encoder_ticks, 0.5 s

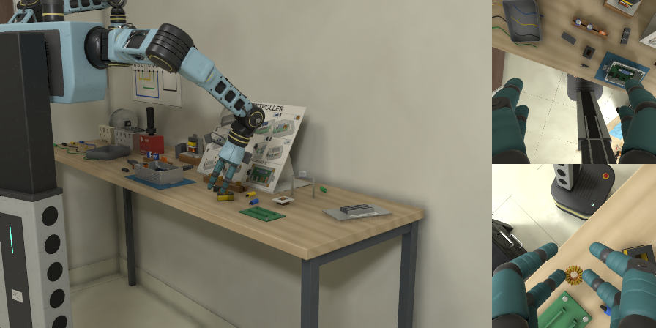R joints 83 117 -120 101 105 -71 -50, 159 -500 75, -18 37 -91, 90 43 0, 35, tips 19 -26 131, 19 26 131, -19 18 130, -19 -18 130. L joints 123 35 -102 90 -63 97 -36, 473 139 416, 0 0 -100, 0 -100 0, 112, tips 19 66 131, 19 -66 131, -19 -66 131, -19 66 131. Torso joints 813. Base. Camera -1101 -1337 461, 84 50 -21, 51 -86 -1
2993,3374,679,3200,3242,1242,1484,35,19,-26,131,19,26,131,-19,18,130,-19,-18,130,3446,2443,886,3073,1328,3154,1641,112,19,66,131,19,-66,131,-19,-66,131,-19,66,131,813,0,0,2048

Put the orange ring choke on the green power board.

2989,3275,773,3436,3110,1196,1606,35,19,-26,131,19,26,131,-19,2,124,-19,-2,124,3446,2443,886,3073,1328,3153,1642,112,19,66,131,19,-66,131,-19,-66,131,-19,66,131,813,0,0,2048
